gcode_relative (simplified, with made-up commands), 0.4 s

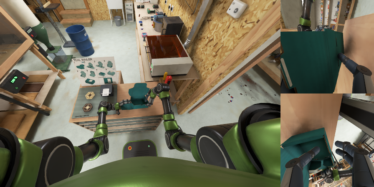R 476 -99 983, -34 46 -82, -94 -10 33, 39, tips 0 -28 145, 12 28 146, -12 29 146. L 491 58 966, 13 -98 13, 0 -14 -99, 54, tips 0 36 146, 12 -35 147, -12 -35 147. Base. Camera 103 -5 1761, 52 -5 -85, -9 -100 0

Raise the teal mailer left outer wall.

T1 G91 G1 X-6.2 Y2.6 Z-13.2 A-0.1 B0.2 C0.1 S27.1
T1 M100 (thumb) 0.0 5.9 0.2
T1 M100 (index) 0.0 -5.7 0.4
T1 M100 (middle) 0.0 -7.8 0.4
T2 G91 G1 X-0.4 Y0.0 Z0.2 A0.0 B0.0 C0.0 S54.1
